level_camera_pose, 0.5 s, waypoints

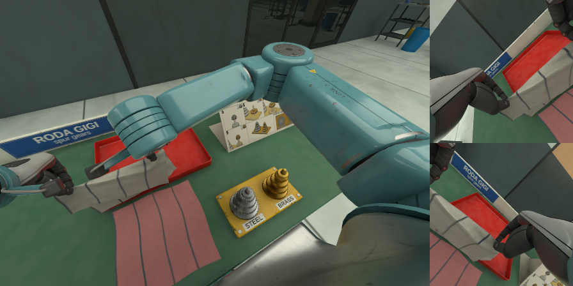R -166 330 260, -4 100 7, -47 -8 88, 0, tips 16 40 122, 17 54 123, 7 45 63. L -336 330 169, -5 100 7, 48 9 -87, 0, tips 15 -38 123, 17 -52 124, 6 -45 63. Base. Camera 522, 0 73 68, 100 0 0
R459583315496600507453492588000t500500500i500500500m500500500 L416583292495600507548509413000t500500500i500500500m500500500 B500500500

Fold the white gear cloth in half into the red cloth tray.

Rt501508497i501490496 Lt502487496i502510496m500500501
